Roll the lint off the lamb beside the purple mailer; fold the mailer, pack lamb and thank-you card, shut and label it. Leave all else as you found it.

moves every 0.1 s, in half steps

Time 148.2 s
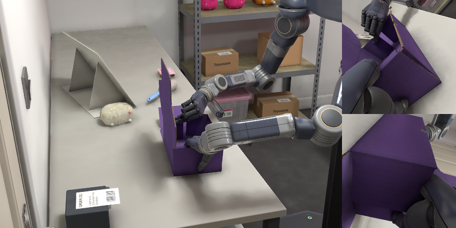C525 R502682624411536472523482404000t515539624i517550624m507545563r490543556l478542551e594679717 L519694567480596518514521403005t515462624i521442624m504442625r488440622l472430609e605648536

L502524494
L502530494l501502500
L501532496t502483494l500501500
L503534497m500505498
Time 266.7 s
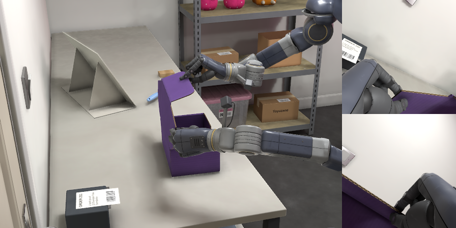C525 R509635602409540487461408494000t516538624i517551625m506545562r490543556l478542551e576657687 L500654547462526589592500540000t515461624i517448626m506455562r490457556l478458551e620661508

R504544503495500538500e524526505
R502544502495500536500e514518498
R496544501495500536500e505512491
R492542501495500538500e497506479
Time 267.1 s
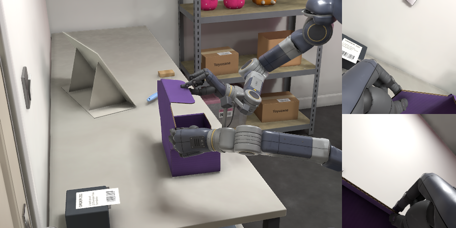C525 R509641602402515486485401498000t516537624i517551625m506545562r490543556l478542551e580662687 L500654547462526589592500540000t515461624i517448626m506455562r490457556l478458551e620661508

R490542501495500538500e490502468
R488540500495500534500
R492526499497498520500
hold
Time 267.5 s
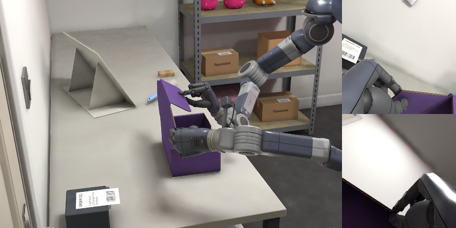C525 R507648601402488486512401501000t516537624i517552626m506545562r490543556l478542551e578662680 L500654547462526589592500540000t515461624i517448626m506455562r490457556l478458551e620661508

R500508502
R500506502
Rt501511497i501492498
Rt500504499i500497499
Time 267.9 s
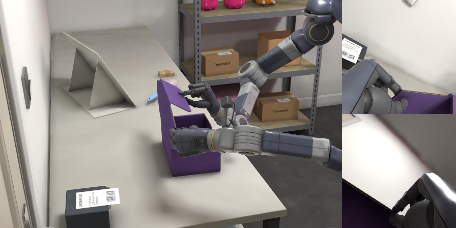C525 R507648601402486485514401502000t516537624i516552626m506545562r490543556l478542551e578662680 L500654547462526589592500540000t515461624i517448626m506455562r490457556l478458551e620661508

Rt500499500i500501500
Rt500497500i500501500
Rt500495500i500501500
Rt500495500i500501500
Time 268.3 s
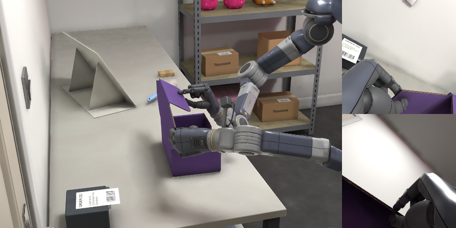C525 R506649601402487485513401502001t516535624i516557627m506545562r490543556l478542551e578662680 L500654547462526589592500540000t515461624i517448626m506455562r490457556l478458551e620661508

Rt500488500i499512499m500499505r500498503l501498502 Lt503489496
Rt500484500i499519497r500498506l500499503
Rt499489500i499518496m500499508r500499504l501498506
Rt500496500i500512496m500500505r500499503l500499503
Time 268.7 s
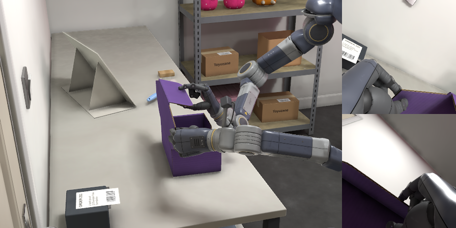C525 R506649601402488485512401501024t515521624i515576625m506544568r490541561l478540554e578662680 L500654547462526589592500540000t516461624i517448626m506455562r490457556l478458551e620661508

Rt500501500m500500506r500500502l501498503
Ri500499499l500499503
R506500503i500495500m500500503r500500502
R526502505i500493501r500500502
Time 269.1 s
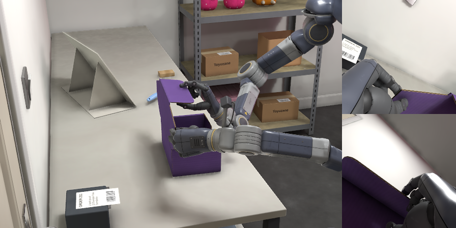C525 R506649601402488485512401501026t515522624i515582623m506543573r490541562l479539558e578662681 L500654547462526589592500540000t516461624i517448626m506455562r490457556l478458551e620661508

R543504510498500500500i500492502r500500502l500500501
R547504514496498497500i500492502r500500502
R542502520495496493500i500492501
R526498530492492487500i500492500
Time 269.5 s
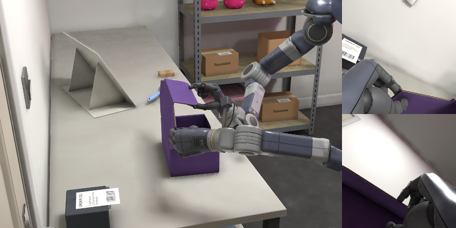C525 R516650604402490484509401504022t515522624i515575625m506543574r490541565l478539559e583665686 L500654547462526589592500540000t515461624i517448626m506455562r490457556l478458551e620661508

R511496538487486480500r500499501
R504492545483484476500i500497500
R502490547481484473500i500501501r500500501
R500492548481482473500i500502501
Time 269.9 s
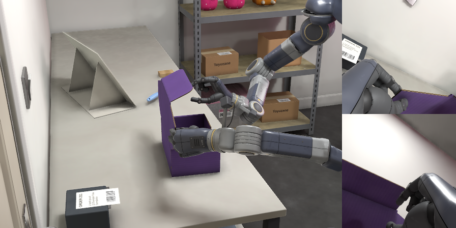C525 R517650612403503475493401514020t515522625i515569625m506543574r490540566l478539559e589664697 L500654546462526589592500540000t516461624i517448626m506455562r490457556l478458551e620661508

R498492548481482473500i500502500
R496490548481482473500
R496492548481482473500e525464558
R498492548482482471500
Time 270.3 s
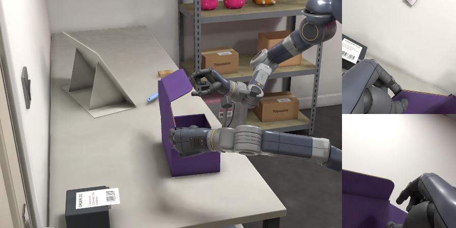C525 R516648623411520458467409526021t515522625i515572625m506544574r490540566l478539559e595658711 L500654546462526589592500540000t516461624i517448626m506455562r490457556l478458551e620661508

R498492548484482472500
R498492548483482474500
R496494548481484473500
R494494546482484471500
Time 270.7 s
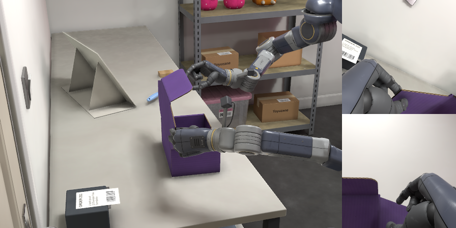C525 R515648632424531444445423532021t515522625i515572625m506544574r490540566l478539559e603649722 L500654547462526589592500540000t516461624i517448626m506455562r490457556l478458551e620661508

R490494543482482471500e536464535
R483496538481482473500e536486521
R474500531483482474500e525498509 Lt504488496
R468502526483482474500e509496505
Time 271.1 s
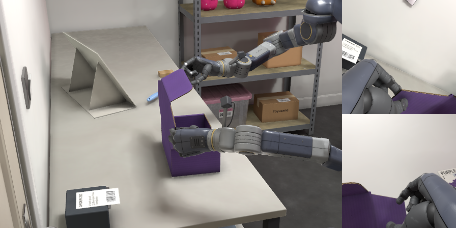C525 R512647640440537429426441533021t515522625i515572625m506544574r490540566l478539559e611644728 L500654547462526589592500540000t516461624i517448626m506455562r490457556l478458551e620661508

R467504524481482473500e495486505
R465504522482482471500e483474506
R465504522484482472500e475462507
R465504522483484474500
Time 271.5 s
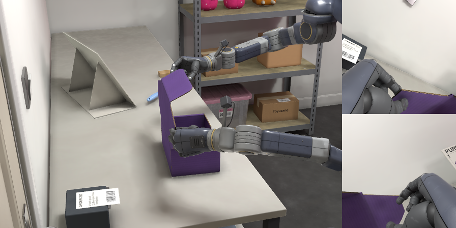C525 R504649645459537417411463528021t515522625i515572625m506544574r490540566l478539559e608639729 L500654547462526589592500540000t516461624i517448626m506455562r490457556l478458551e620661508

R465504522481484473500
R463504521482482471500
R463506519482482471500e448432493
R465506520481484473500e447434487
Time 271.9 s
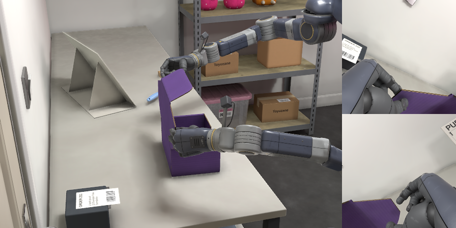C525 R496650649478531408403487518021t515522625i515572625m506544574r490540566l478539559e599626730 L500654547462526589592500540000t516461624i517448626m506455562r490457556l478458551e620661508

R467502520483484476500e452452481
R480500513490490485500e470472486
Re489490494
hold
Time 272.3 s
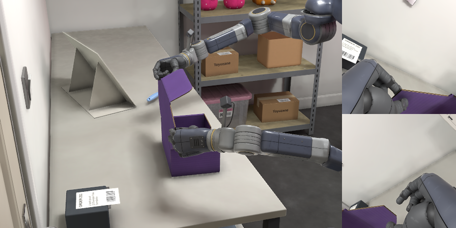C525 R492650652489526404401500511021t515522625i515572625m506544574r490540566l478539559e593619727 L500654547462526589592500540000t516461624i517448626m506455562r490457556l478458551e620661508

hold
hold
hold
R503500496
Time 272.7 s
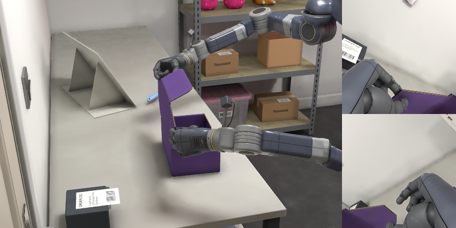C525 R492650652489526404401500512021t515522625i515572625m506544574r490540566l478539559e593619727 L500654547462526589592500540000t516461624i517448626m506455562r490457556l478458551e620662508

hold
R503498496
hold
hold
hold
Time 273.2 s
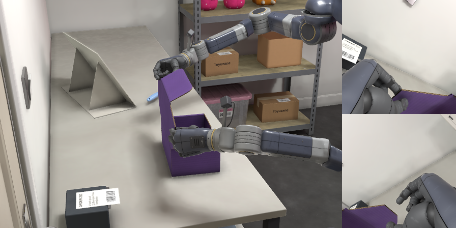C525 R492650651489526404401500512021t515522625i515572625m506544574r490540566l478539559e593619727 L500654547462526589592500540000t516461624i517448626m506455562r490457556l478458551e620662508

R488506472
R473514444e454506468
R477516434e454508466
R487512446e469514474
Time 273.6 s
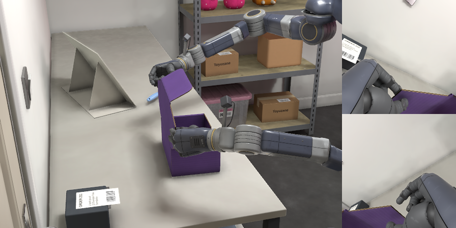C525 R487653641489526404401500511021t515522625i515572625m506544574r490540566l478539559e586621722 L500654547462526589592500540000t516461624i517448626m506455562r490457556l478458551e620661508

R498506469e486514486
hold
hold
R502498500
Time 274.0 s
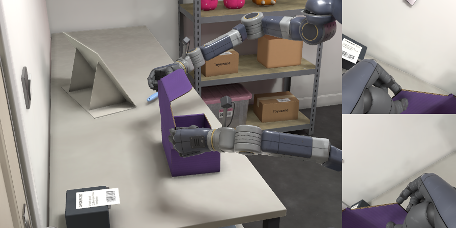C525 R487654638489526404401500512021t515522625i515572625m506544574r490540566l478539559e584622721 L500654547462526589592500540000t516461624i517448626m506455562r490457556l478458551e620661508

Rt500505500i500496500
hold
Rt500505500i500495500
Rt500505500i500495500
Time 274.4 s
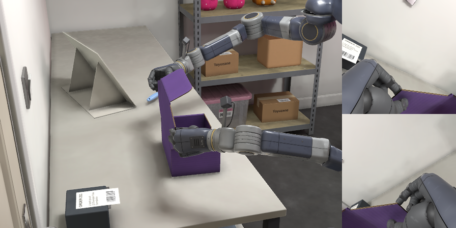C525 R487654637489526404401500512015t516526625i515569625m506544574r490540566l478539559e584622720 L500654547462526589592500540000t516461624i517448626m506455562r490457556l478458551e620661508

Rt499504500i500495500
Rt499504500i500495500
Rt499504500i500495500
Rt500505500i500495500
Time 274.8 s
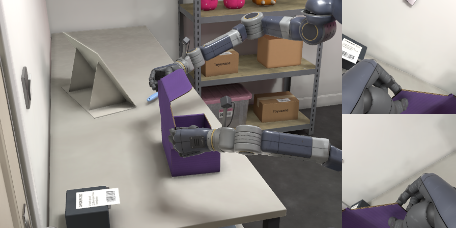C525 R487654637489526404401500512007t515531625i515563625m506544574r490540566l478539559e584622720 L500654547462526589592500540000t516461624i517448626m506455562r490457556l478458551e620661508

Rt500505500i500495500
Rt500505500i500495500
Rt500505500i501495500
Rt500505500i501495500
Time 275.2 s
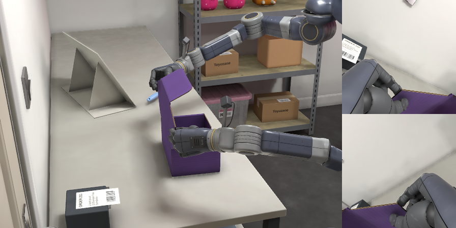C525 R487654637489526404401500512000t515537625i516557626m506544574r490540566l478539559e584622720 L500654547462526589592500540000t516461624i517448626m506455562r490457556l478458551e620661508

Rt500505500i501494500
Rt500503500i500496500
Rt501505498i501495498m500500499r500500499
Rt501509496i501491496m500500497r500500497l501501498
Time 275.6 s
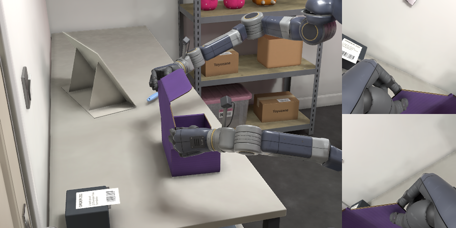C525 R487654638489526404401500512000t515538625i516554626m506544574r490540566l478539559e584622721 L500654547462526589592500540000t516461624i517448626m506455562r490457556l478458551e620661508

Rt501513495i502489495l501501497
Ri501492496m500500497r500500497
Ri501494497m500500497r500500497l501500498
Rt501514495i501495497m500500497r500500497l500500498
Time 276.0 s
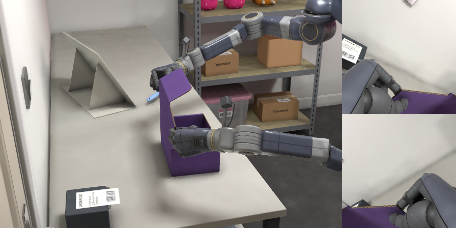C525 R487654637489526404401500512000t515537625i517550625m506544571r490540563l479540556e584622720 L500654547462526589592500540000t516461624i517448626m506455562r490457556l478458551e620661508

Ri501495497m500500497r500500497l500500498
hold
Ri501494497m500500497r500500497l500501498
hold
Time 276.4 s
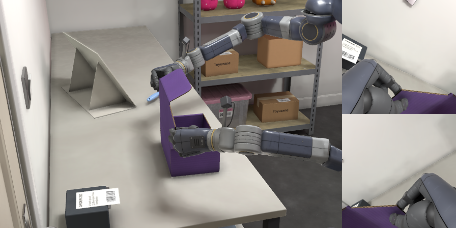C525 R487654637489526404401500511000t515537625i517550625m506544568r490540560l479540554e584622720 L500654547462526589592500540000t516461624i517448626m506455562r490457556l478458551e620661508

hold
Ri501495497m500500497r500501498l500501498
hold
hold
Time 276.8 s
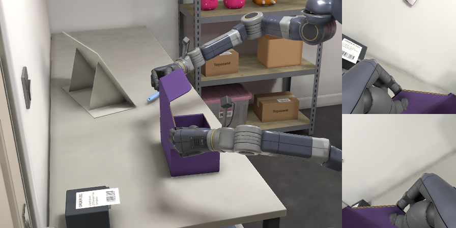C525 R487654637489526404401500511000t515537625i517550625m506544564r490541557l478541552e584622720 L500654547462526589592500540000t516461624i517448626m506455562r490457556l478458551e620661508

R518500498500516500500t502521492i502490494m500501499r499501499 L515500506498484500500t503484494i502516494m500500501
R535500497500530500500t502522491i502488493 L531500512498470500500t504483493i503517493
R541498495500532500500t502523492i503485493r499502499 L538498519500468500500
R537498493500530500500t503518493i504481492 L533496523502470502500t504482493i503517493
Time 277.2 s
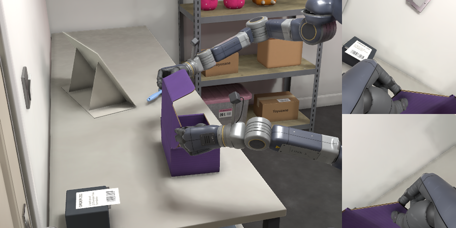C525 R492654638472526407404500529000t514543623i516555625m506545563r490542556l478541551e591629724 L505654548447527580583500555000t516461623i516449626m506455563r490457556l478458551e628664507

R534500486500530500500t503516494 L529496526502470502500m500500499e521578588
R537500479500532500500 L528500530500468500500e515584615
R542498471500534502500 L529502536500464500500t503484494i501519492e513568615
R541496465500536502500e509592449 L529500538500462500500
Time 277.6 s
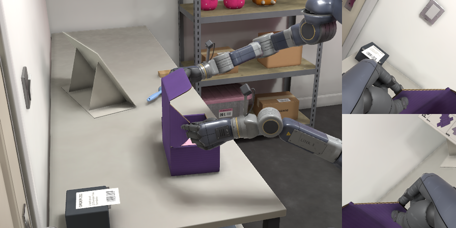C525 R498654636450526418415500552000t515543623i516555626m506545563r490543556l478541551e599647721 L510654553429526565567500574000t517460623i520447626m506455562r490457556l478458551e632680528

R538498461500534500500e492576440 L527500542500464500500
R536498454500532500500e478562435 L524500548500466498500
R533498446500530498500e463548427 L519500557499470496500
R531500436505524495500e448530420 L511500566497474496500
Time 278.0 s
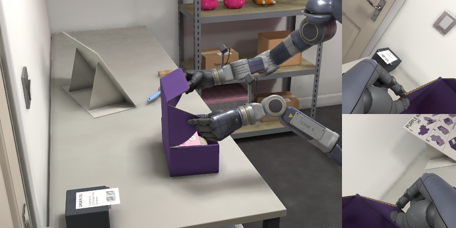C525 R505654628431527433431500572000t516541624i516554626m506545563r490543556l478541551e595661707 L514654562415528544546500589000t518462624i520448626m506455562r490457556l478458551e631685542

R532508442510518489500e448514433 L516506561495482489500
R538522461514510484500e465502457 L526520546492490481500
R541534477517502478500e479498479 L534532533488498472500
R540544489520496472500e485494492 L534540521486504468500t502480492i500521491
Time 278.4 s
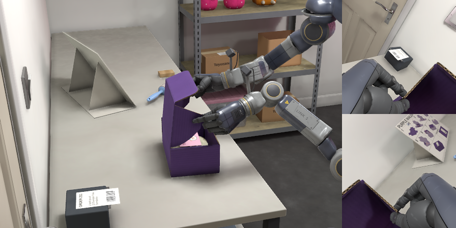C525 R511656622426538444439499580000t515539624i516555626m506545563r490543556l478541551e587662698 L518657568413538532535500594000t517464625i520446627m506455562r490457556l478458551e625683544

R533550498522492469500 L528546514487508464500
R524550501523490467500 L523548507487510462500t505479492
R516540500518492472500 L518540502490508468500
Li504520492
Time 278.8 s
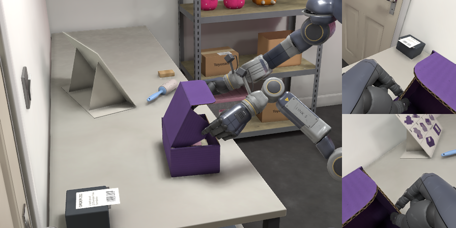C525 R517666623437560451437499578000t515539624i516555626m506545563r490543556l478541551e586661697 L524666569426560529537502593000t518462624i516447626m506455562r490457556l478458551e623683543

R503512496503496492500 L504512503
Lt501482493
hold
Rt502518494i504480492
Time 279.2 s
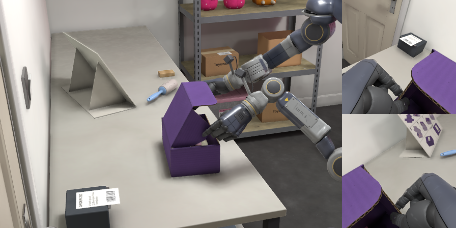C525 R517667623439563452437499578000t515539624i516555626m506545563r490543556l478541551e585661697 L525667569428563528538502593000t519461624i516446626m506455562r490457556l478458551e623683543

Rt501508497i502491497
Rt500499500i500501500
Rt500498500i500502500 Lt500482493
Rt500498500i499503500
Rt500497500i499503500
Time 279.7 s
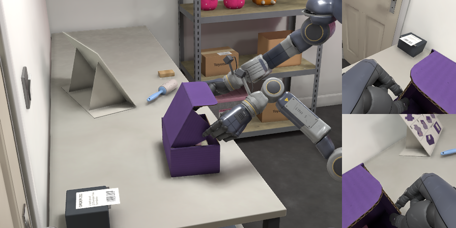C525 R518668623441564451436500577000t515537625i516558626m506545563r490543556l478541551e585661697 L525667569428563528538502593000t518461624i516446626m506455562r490457556l478458551e623683543

Rt500491500i499509499m500500502r500499502l500499502
Rt500483500i499519498m500499507r500498506l500499503
Rt500477500i500527497m500500506r500499504l501497504 Lt499482493
Rt500473499i500526499m500500503r501497504l501499505
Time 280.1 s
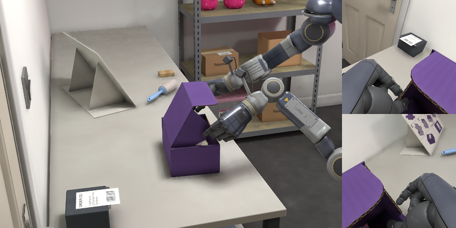C525 R517668623441564451436500577023t515522625i515575625m506544568r490541560l478540554e585661697 L525667569428563528538502593000t518461624i516446626m506455562r490457556l478458551e623683543

Rt500477500i500520501m500500505r500498504
Ri500510501m500499505l500500503
Rr500500502
Rr500501502l500500502
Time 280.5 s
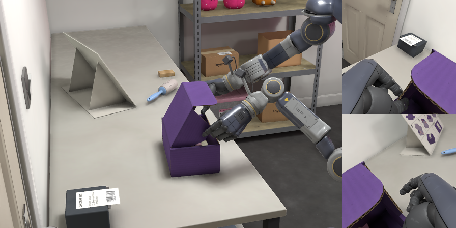C525 R517668623441564451436500577055t515499625i515594625m506543574r490540565l478539559e585661697 L525667569428563528538501593000t518461624i516446626m506455562r490457556l478458551e623683543

Rm500500501
Lt498483493i504521491
Rr500500501
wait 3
R502498500
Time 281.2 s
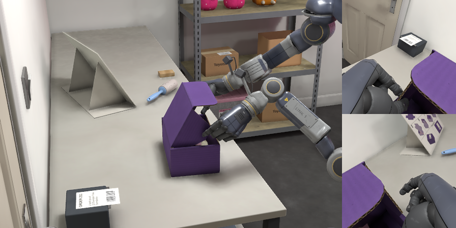C525 R517668623441564451436500577055t515499625i515594625m506543574r490540566l478539560e585661697 L525667569428563528538501593000t517462624i516447626m506455562r490457556l478458551e623683543

R513486510
R527470522e506492519
R531462528504496499500e505484525 Lt497482493
R526462530508492497500e504480529
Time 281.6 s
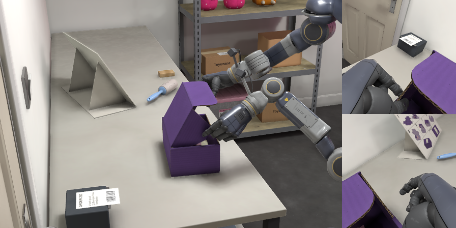C525 R522662627443566451434499575055t515499625i515594625m506543574r490540566l478539560e586659701 L525667569428563529538501593000t517462624i516447626m506455562r490457556l478458551e623683543

R516464528513486496500e500472530
R507464525517480494500e495464534
R501464522521476491500e493456535
R501464522523474491500e494452533
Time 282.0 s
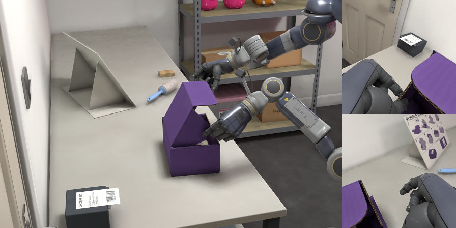C525 R524655633454575453423493564055t515499625i515594625m506543574r490540566l478539560e586651708 L525667569428563529538501593000t517462624i516447626m506455562r490457556l478458551e623683543

R499462520523474491500e492450531
R496462514523474491500e487448524
R492460501523472491500e476442511
R487458488523472491500e466440497
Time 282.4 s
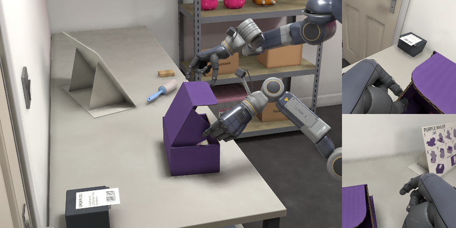C525 R523647635469586460411489545055t515499625i515594625m506543574r490540566l478539560e583640713 L525667569428563529538501593000t517462624i516447626m506455562r490457556l478458551e623683543

R483454480523474491500e458436484
R481454473523474491500e457436476 Lt497483493i504521491
R482454467523474491500e458438470
R483458461523474493500e460440464
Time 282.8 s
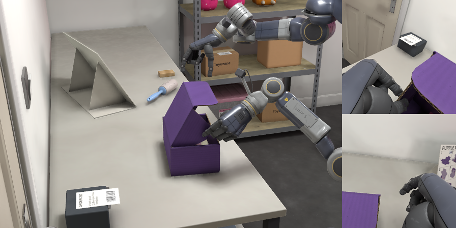C525 R520638630481593470404489526055t515499625i515594625m506543574r490540566l478539560e573625708 L525667569428563529538501593000t516462624i516447626m506455562r490457556l478458551e623683543

R485466448521476493500
R487476430519478492500
R488486412517480494500
R487494401517480494500e458462410
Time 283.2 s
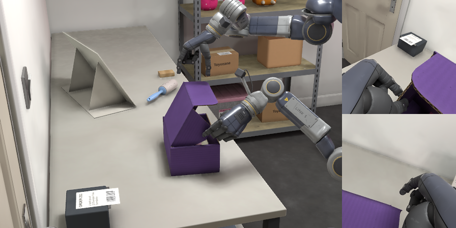C525 R517633616491598482401492508055t515499625i515594625m506543574r490540566l478539560e563615694 L525667569428563529538501593000t516462624i516447626m506455562r490457556l478458551e624682544

R486498397517480494500e467460403
R488498395517480494500e474464396 Lt496483494i504522491
R488498393517480494500
R488498395517482496500
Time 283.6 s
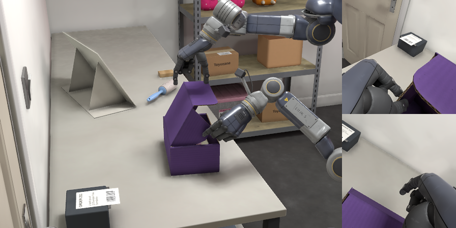C525 R514632592499600495400498491055t515499625i515594625m506543574r490540566l478539560e557607671 L525667569428563529538501593000t516462624i516448626m506455562r490457556l478458551e623683543

R493500428510488497500
R498498473
hold
hold
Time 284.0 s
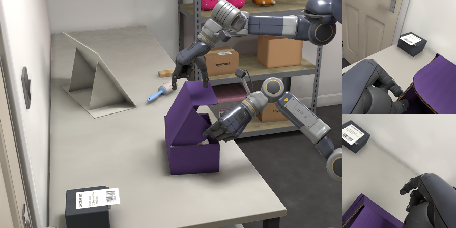C525 R512632583500600500401500486055t515499625i515594625m506543574r490540566l478539560e557605660 L525667569428563529538501592000t516463624i517448626m506455562r490457556l478458551e623683543

R501500504500500500500
hold
R506506503500502500500
R513526510500508500500
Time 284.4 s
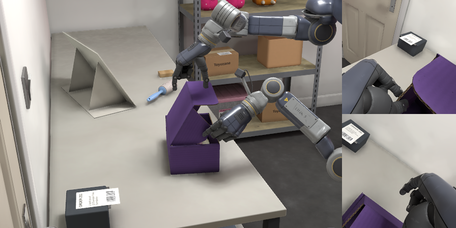C525 R513633583500600500401500486055t515499625i515594625m506543574r490540566l478539560e557606661 L525667569428563529538501592000t516463624i517448626m506455562r490457556l478458551e623683543

R518542515500512500500e498520514
R517542512500510502500e498518512
R513536508e499516508
R514532504
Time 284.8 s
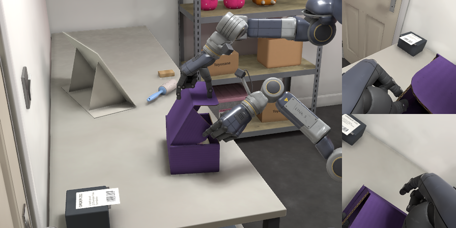C525 R516643586499600500400499493055t515499625i515594625m506543574r490540566l478539560e557610663 L525667569428564529538501592000t516463624i517448626m506455562r490457556l478458551e623683543

R512524502
R506514501t500500499
Lt497481493i503518492
L502502502
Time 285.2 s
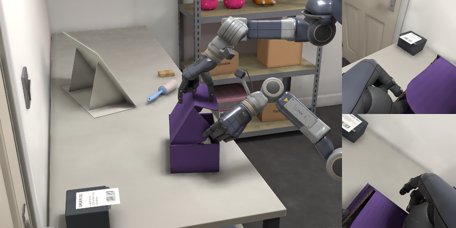C525 R517646586500600500400500493054t515500624i515594625m506543574r490540566l478539560e557612664 L525668570429564529538501592000t515463624i517449626m506455562r490457556l478458551e623683543

hold
Lt497488496i501513495
Lt499498499i500504499
Lt500502500i500499500
